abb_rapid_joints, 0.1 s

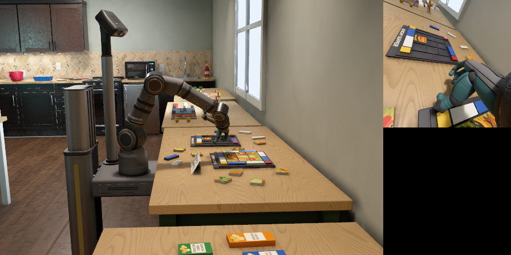R joints 26 18 30 105 40 52 -66, 458 134 47, -25 21 -94, 63 78 1, 33, tips 13 8 92, 13 71 93, 5 37 62. Torso joints 452. Base. Camera 256 -1680 476, 4 98 -19, 100 -4 -1
MoveAbsJ [25.5,18.5,29.8,105.5,39.8,51.9,-65.9], vmax, fine, tool0;
g_MoveTo 33.1;
Set_thumb [12.6,7.9,92.1];
Set_index [12.7,70.5,92.7];
Set_middle [5.0,36.5,62.3];
Set_torso [452.0];
Set_base [0.0,0.0,0.0];

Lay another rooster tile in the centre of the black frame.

MoveAbsJ [32.2,16.2,25.2,107.2,41.9,51.3,-66.8], vmax, fine, tool0;
Set_thumb [12.7,7.8,92.2];
Set_index [12.8,71.1,93.1];
Set_middle [5.0,36.8,62.0];
